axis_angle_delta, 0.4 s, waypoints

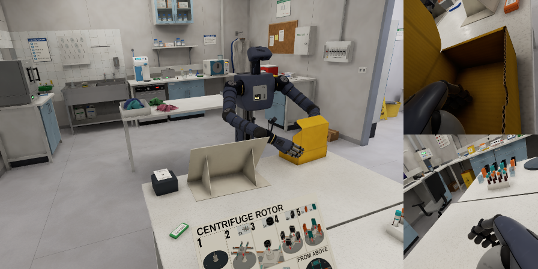R 734 -149 156, -6 85 -53, 100 7 0, 63, tips 15 8 124, 21 86 125, 4 86 125, -13 86 122, -27 88 109. L 565 60 17, -4 -5 -100, -64 77 -1, 83, tips 14 3 125, 21 -93 126, 3 -97 124, -13 -96 121, -28 -96 107. Base. Camera 1778 -1067 726, -89 31 -34, 34 94 -5

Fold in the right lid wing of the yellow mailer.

right position: 0.0 0.3 -0.1; rotation: -0.09 0.29 0.95 0.2; gripper: 6.3; thumb: 0.0 0.0 0.0; index: 0.0 0.0 0.0; middle: 0.0 0.0 0.0; ring: 0.0 -0.1 0.0; little: 0.0 0.0 0.0
left position: -0.3 0.1 -1.3; rotation: 0.18 0.96 -0.19 1.3; gripper: 6.8; thumb: 0.1 -0.5 0.0; index: 0.0 0.0 0.0; middle: 0.1 0.2 0.1; ring: 0.0 0.0 0.0; little: 0.0 -0.1 -0.1
base: 0.0 0.0 0.0
